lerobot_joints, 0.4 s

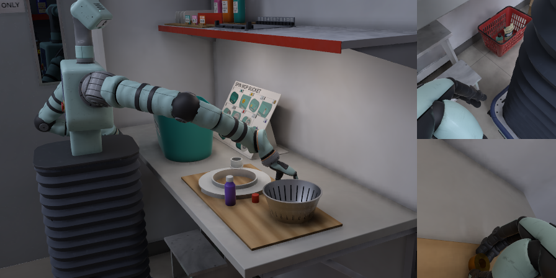R joints 67 62 -94 62 70 -46 92, 588 -481 880, 1 0 -100, 79 -62 0, 17, tips 13 26 103, 20 56 105, 6 56 105. L joints -42 23 -2 125 72 -88 24, 87 243 770, -54 -35 -77, -84 22 49, 81, tips 13 10 103, 18 -89 104, 3 -90 105. Torso joints 319. Base. Camera -94 -1700 1501, 30 91 -29, 94 -33 -5
{"right_j1.pos": 67.2, "right_j2.pos": 62.2, "right_j3.pos": -94.1, "right_j4.pos": 62.2, "right_j5.pos": 69.8, "right_j6.pos": -46.3, "right_j7.pos": 91.8, "right_grip.pos": 22, "right_thumb_x.pos": 13.3, "right_thumb_y.pos": 25.8, "right_thumb_z.pos": 103.5, "right_index_x.pos": 20.0, "right_index_y.pos": 55.7, "right_index_z.pos": 104.8, "right_middle_x.pos": 5.6, "right_middle_y.pos": 55.8, "right_middle_z.pos": 104.8, "left_j1.pos": -41.7, "left_j2.pos": 23.2, "left_j3.pos": -1.7, "left_j4.pos": 125.0, "left_j5.pos": 71.5, "left_j6.pos": -88.2, "left_j7.pos": 23.6, "left_grip.pos": 100, "left_thumb_x.pos": 12.8, "left_thumb_y.pos": 10.3, "left_thumb_z.pos": 103.3, "left_index_x.pos": 17.8, "left_index_y.pos": -89.0, "left_index_z.pos": 104.3, "left_middle_x.pos": 3.4, "left_middle_y.pos": -89.5, "left_middle_z.pos": 105.2, "t1.pos": 319.0, "forward.pos": 0.0, "left.pos": 0.0, "turn_left.pos": 0.0}

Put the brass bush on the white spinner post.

{"right_j1.pos": 68.5, "right_j2.pos": 64.3, "right_j3.pos": -93.7, "right_j4.pos": 65.1, "right_j5.pos": 70.6, "right_j6.pos": -48.2, "right_j7.pos": 92.2, "right_grip.pos": 2, "right_thumb_x.pos": 13.2, "right_thumb_y.pos": 35.7, "right_thumb_z.pos": 100.6, "right_index_x.pos": 19.5, "right_index_y.pos": 50.2, "right_index_z.pos": 103.8, "right_middle_x.pos": 4.6, "right_middle_y.pos": 49.6, "right_middle_z.pos": 103.0, "left_j1.pos": -41.8, "left_j2.pos": 23.2, "left_j3.pos": -1.7, "left_j4.pos": 125.0, "left_j5.pos": 71.5, "left_j6.pos": -88.1, "left_j7.pos": 23.6, "left_grip.pos": 100, "left_thumb_x.pos": 12.8, "left_thumb_y.pos": 10.3, "left_thumb_z.pos": 103.3, "left_index_x.pos": 17.8, "left_index_y.pos": -89.0, "left_index_z.pos": 104.3, "left_middle_x.pos": 3.4, "left_middle_y.pos": -89.5, "left_middle_z.pos": 105.2, "t1.pos": 318.9, "forward.pos": 0.0, "left.pos": 0.1, "turn_left.pos": 0.0}
